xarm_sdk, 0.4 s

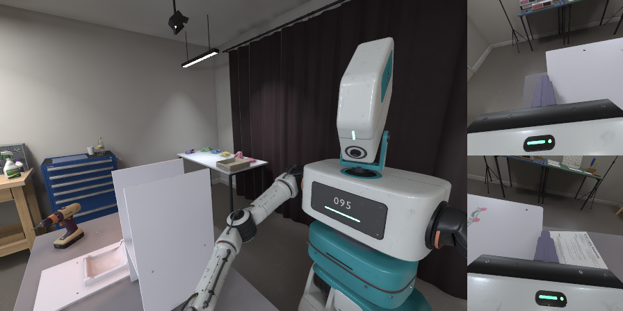R 808 -35 144, 87 2 -49, 6 -100 6, 0. L 757 396 145, 85 15 -50, 14 -99 -5, 0. Base. Camera 654 275 703, -50 -84 -22, -86 51 -3
right.set_servo_cartesian([808.3, -35.4, 144.2, 173.6, -60.4, 8.9])
right.set_gripper_position(0)
left.set_servo_cartesian([756.6, 395.6, 145.3, -174.6, -60.0, 3.6])
left.set_gripper_position(0)
base.move(0.0, 0.0, 0.0)

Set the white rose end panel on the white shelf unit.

right.set_servo_cartesian([801.2, 0.1, 188.4, 179.4, -61.2, 7.9])
left.set_servo_cartesian([760.9, 367.9, 189.1, -179.9, -61.2, 5.2])
base.move(0.2, 0.0, 0.0)
